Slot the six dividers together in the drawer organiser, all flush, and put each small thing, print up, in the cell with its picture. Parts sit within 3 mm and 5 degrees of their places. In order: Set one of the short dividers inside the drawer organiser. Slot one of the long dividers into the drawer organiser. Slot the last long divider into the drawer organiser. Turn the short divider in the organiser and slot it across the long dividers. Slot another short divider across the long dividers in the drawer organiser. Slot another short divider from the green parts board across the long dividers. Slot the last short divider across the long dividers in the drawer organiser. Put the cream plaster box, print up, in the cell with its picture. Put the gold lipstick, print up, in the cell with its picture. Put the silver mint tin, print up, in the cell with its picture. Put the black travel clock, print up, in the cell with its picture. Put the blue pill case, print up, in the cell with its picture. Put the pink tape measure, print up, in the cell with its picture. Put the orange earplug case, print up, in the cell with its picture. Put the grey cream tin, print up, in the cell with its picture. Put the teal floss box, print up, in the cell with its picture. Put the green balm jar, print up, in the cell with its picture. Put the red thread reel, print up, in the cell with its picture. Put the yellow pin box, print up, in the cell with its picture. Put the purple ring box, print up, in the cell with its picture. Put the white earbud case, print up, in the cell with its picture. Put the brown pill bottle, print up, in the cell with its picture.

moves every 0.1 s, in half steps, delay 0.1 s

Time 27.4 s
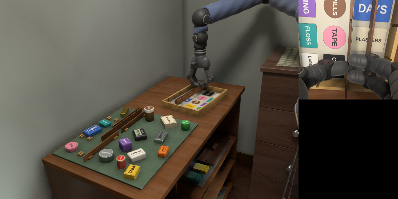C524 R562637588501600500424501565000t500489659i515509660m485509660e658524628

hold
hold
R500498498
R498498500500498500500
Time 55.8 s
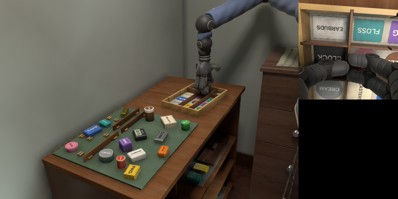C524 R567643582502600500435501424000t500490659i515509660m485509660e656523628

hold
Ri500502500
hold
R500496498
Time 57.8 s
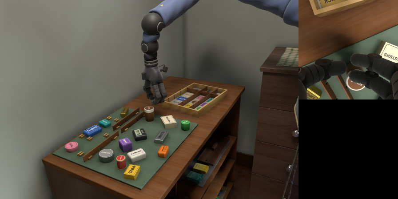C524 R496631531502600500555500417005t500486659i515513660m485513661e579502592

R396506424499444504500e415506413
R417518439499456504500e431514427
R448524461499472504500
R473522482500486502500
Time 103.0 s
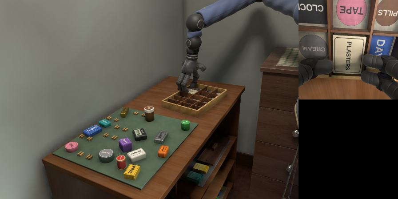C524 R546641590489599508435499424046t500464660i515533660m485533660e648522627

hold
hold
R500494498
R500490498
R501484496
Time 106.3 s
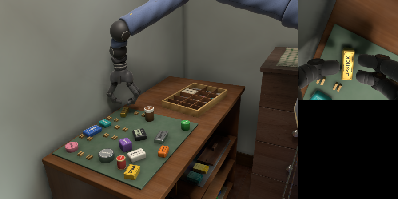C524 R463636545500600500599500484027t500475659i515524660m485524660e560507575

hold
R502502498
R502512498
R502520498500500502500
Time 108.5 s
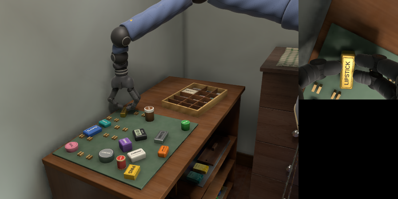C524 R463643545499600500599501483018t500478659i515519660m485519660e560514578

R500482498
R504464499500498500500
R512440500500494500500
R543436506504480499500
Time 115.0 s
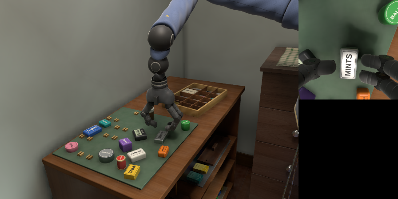C524 R506637484500600500592500461038t500469659i515529660m485530661e555509570

R504524499
R502524500
R502520498
R502514498
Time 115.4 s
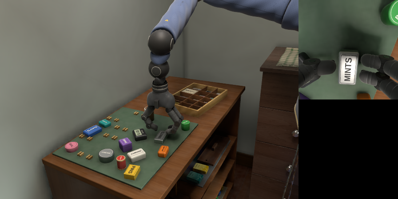C524 R506642484500600500592500461038t500469659i515529660m485530661e554512570

hold
hold
hold
Rt500507499i500495500m500494499
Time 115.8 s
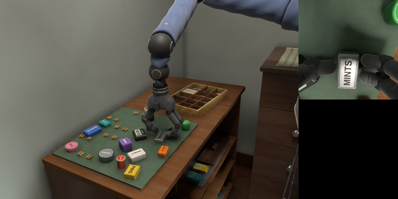C524 R506644484500600500592500461038t500469659i515529660m485530661e554514570

hold
Ri500495500
Rt500499500i500499500m500499500
Rm500498499
Rt500501499i500497499m500497499
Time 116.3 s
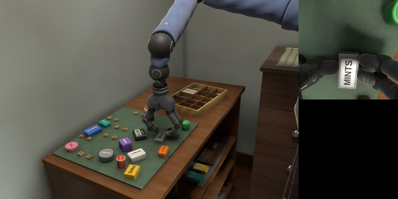C524 R506644484500600500592500461030t500473659i515526660m485526660e554514570

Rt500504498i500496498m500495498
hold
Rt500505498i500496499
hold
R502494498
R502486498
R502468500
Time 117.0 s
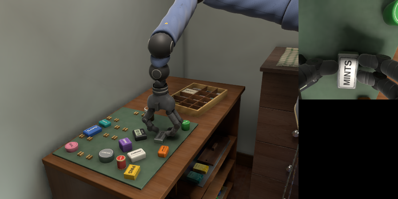C524 R506644484500600500592500461030t500473659i515525660m485525660e554514570

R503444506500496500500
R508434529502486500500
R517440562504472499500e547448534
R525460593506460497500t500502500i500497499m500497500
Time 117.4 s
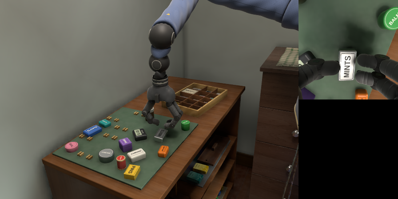C524 R507634487499600500594501465023t500476657i515522659m485522659e558507573

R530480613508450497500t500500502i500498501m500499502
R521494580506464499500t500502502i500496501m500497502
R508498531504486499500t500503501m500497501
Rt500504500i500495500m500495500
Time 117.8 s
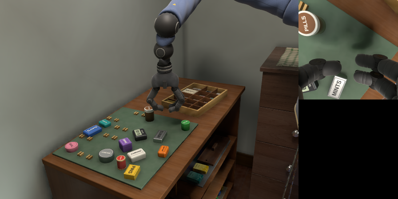C524 R512629507499600504600501494020t500478658i515520660m485520660e570501584

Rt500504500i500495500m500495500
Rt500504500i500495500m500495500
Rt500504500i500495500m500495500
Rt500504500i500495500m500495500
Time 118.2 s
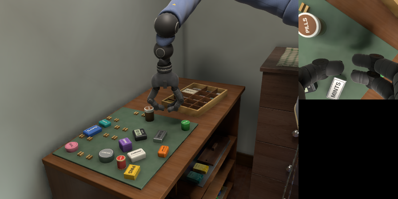C524 R512629507500600505600500495010t500482659i515514660m485515660e570500583

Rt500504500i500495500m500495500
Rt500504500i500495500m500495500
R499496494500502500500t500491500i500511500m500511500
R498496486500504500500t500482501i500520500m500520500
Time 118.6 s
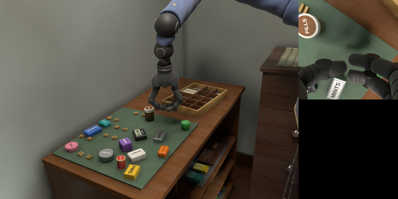C524 R512629507500600505600500495000t500487659i515509660m485509660e570500583

R494494473498510500500i500520500m500520500
R488494457498516500500t500489501
R484496446498522500500
R484500442496524501500
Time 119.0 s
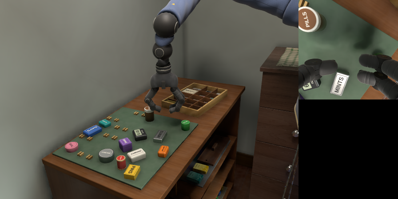C524 R510628502500600504599500488035t500470660i515528660m485528660e567501580

R484514442496524501500t500500499e468522474
R484534444496524501500e461534469
R485542452496520501500
R491534465498514502500
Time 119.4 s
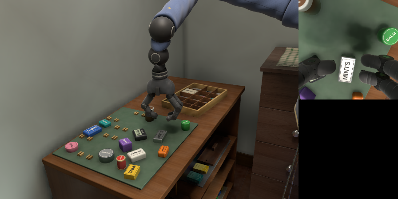C524 R506632490501600501595500470038t500469659i515529660m485529660e559505573

R495518480498508502500
hold
hold
hold
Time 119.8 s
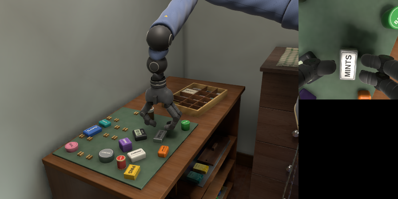C524 R505637486500600500593500463038t500469659i515529660m485529660e556510571

hold
R502508498
R502516498
R504524499
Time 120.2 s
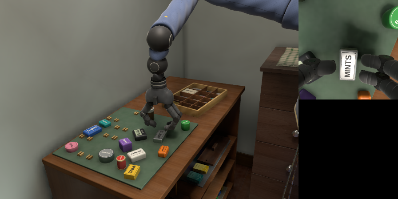C524 R505639485500600500593500464038t500469659i515529660m485529660e555510571

R502524500500500502500
R502520498
R502514498
R502506498
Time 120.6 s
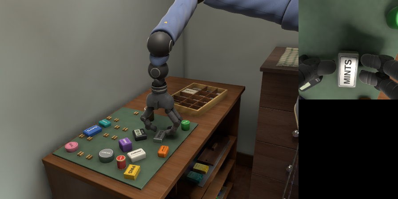C524 R505643485499600500593500464038t500469659i515529660m485529660e555514572

hold
hold
Rt500505500i500496500m500496500
Rt500506500i500495500m500495500
Ri500495500m500495500
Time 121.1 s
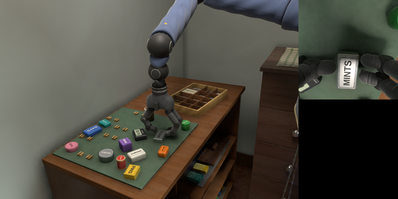C524 R505644486499600500593501464037t500469659i515529660m485529660e554515572

Rt500498500i500495500m500495500
Rt500499499i500499499m500499499
Rt500501499i500498499m500498499
Rt500504498i500498498m500498498
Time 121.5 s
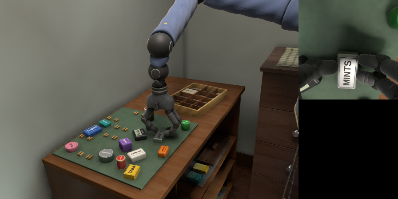C524 R505644486499600500593501464030t500471659i515524660m485524660e554515572

Rt500504498m500497499
Rt500505498i500496499m500495499
hold
hold
R500490498i500495498m500495498
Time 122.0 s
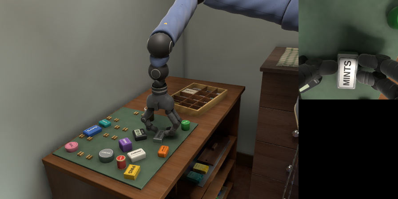C524 R505644486499600500593501464030t500472659i515524660m485524660e554515572

R500478498t500506498
R503456504500498500500e513470504
R506438513502494500500
R514436542504480499500
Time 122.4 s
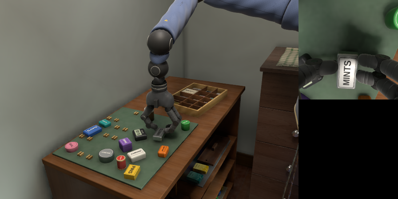C524 R505640486499600500593501464030t500472659i515524660m485524660e556511572

R523448576506466497500
R529468607508454497500e565464557
R534488624508446499500e574470562
R537496632510442499500
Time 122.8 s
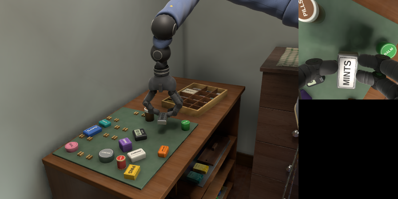C524 R509629501500600503599501486030t500472659i515524660m485524660e566502580

R539498632512442498500
R539498634512442500500
R538498636510440503500e601494572
R539498634511442505500e609498571
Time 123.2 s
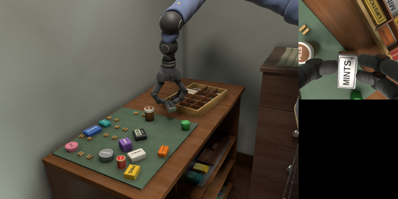C524 R517629530497599510596501528030t500472659i515524660m485524660e585499595

R539498632511442505500e615508572
R537506620509446505500e613520567
R531514603507454505500
R522514568505470503500
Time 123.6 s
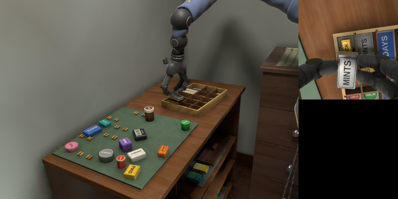C524 R525630558488599513576501565030t500472659i515524660m485524660e609499610

R511508535504484501500e538532527
R504502512e514524514
hold
hold
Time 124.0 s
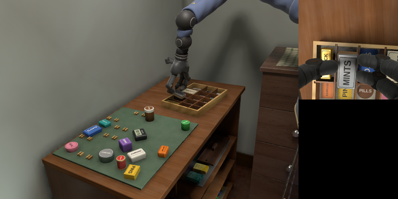C524 R528633568485598513565500576030t500472659i515524660m485524660e619505616

hold
hold
R500506498498500500500e507520509
R500514498498498502500e510536515
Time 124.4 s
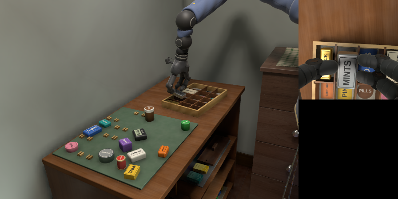C524 R528633568485598513566500575030t500472659i515524660m485524660e619505616

R502520498498498502500e510542517
R501520496e506538513
R501522496
R502518498
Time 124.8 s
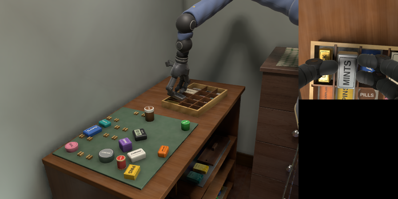C524 R528637568484598512565502576030t500472659i515524660m485524660e620511618

R500510498
R502506498
hold
hold
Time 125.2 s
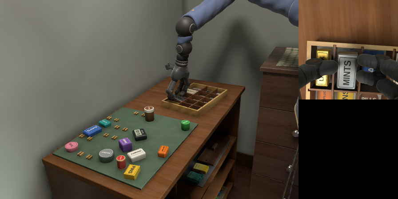C524 R528641568484598512565502576030t500472659i515524660m485524660e619514618

hold
Rt500503499i500498499m500498499
Rt500499500i500499500m500499500
Rt500498500i500502500m500502500
Rt500497500i500503500m500503500
Rt500494500i500508500m500508500
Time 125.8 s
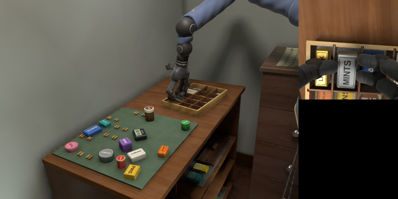C524 R528641568484598512565502576030t500471659i515524660m485524660e619514619

Rt500492501i500510501m500510501
hold
Ri500505501m500506501
hold
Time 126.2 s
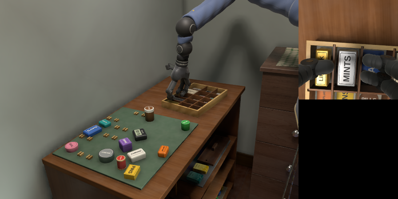C524 R528641568484598512565502576047t500464660i515533661m485533661e619514618

Rm500501500
Rt500501500
hold
R499492496
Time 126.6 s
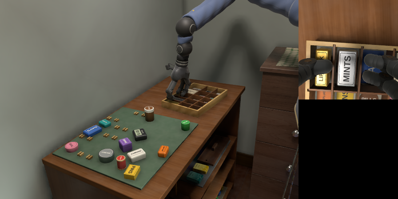C524 R528641568484598512565502576050t500462660i515535661m485536661e619514618

R497482492500502500500
R486464472498506498500
R468448444497512496500
R449448410497520494500e408462450
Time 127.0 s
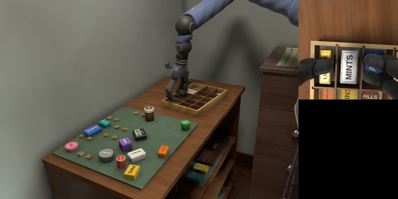C524 R526638566484598511566502575049t500463660i515535661m485536661e618512618

R433468384495526495500e379470432
R425486371495528493500e366484422
R423494368493528493500e369498418
R424496365491530495500e379506414
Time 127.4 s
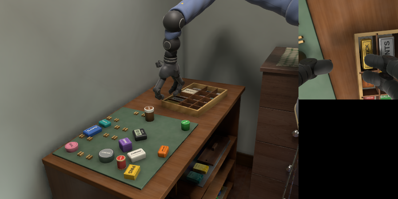C524 R513631544490599510578501562049t500463660i515535661m485536661e593505604

R427498367491530495500e389512413
R426498365491528495500e394518408
R424496365491528495500
R427504373492528497500
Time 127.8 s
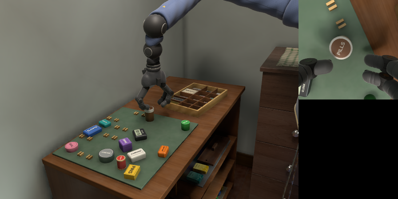C524 R497631516497600506590500544049t500463660i515535661m485536661e568506584

R435516384492526499500
R451524412494520499500
R473524449496510501500
R489516477498504502500e486514486
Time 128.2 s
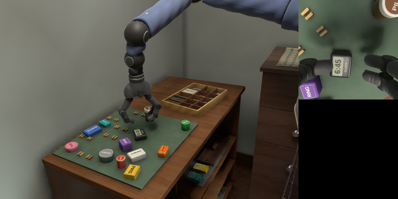C524 R483634492501600501596499526049t500463660i515535661m485536661e552513567

hold
R500498498
hold
hold
